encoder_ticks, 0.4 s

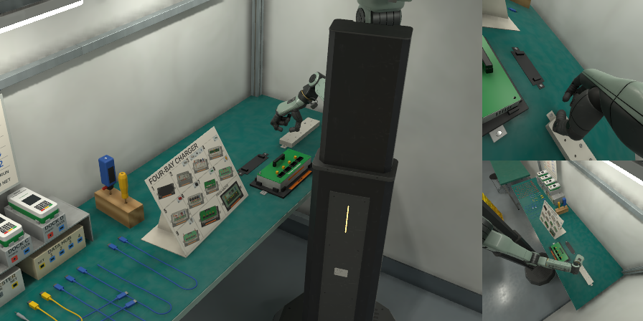R joints -31 13 75 36 -76 -73, 443 360 81, -1 1 -100, -15 99 1, 11, tips 22 35 129, 23 78 131, 8 52 90, -14 48 79. Torso joints 831. Base. Camera -1892 -172 1428, 81 25 -53, 30 -95 0
1698,2198,2900,2455,1189,1217,11,22,35,129,23,78,131,8,52,90,-14,48,79,831,0,0,2048

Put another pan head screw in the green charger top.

1754,2286,2732,2422,1375,1345,12,22,35,129,23,78,131,8,52,89,-14,48,79,831,0,0,2048
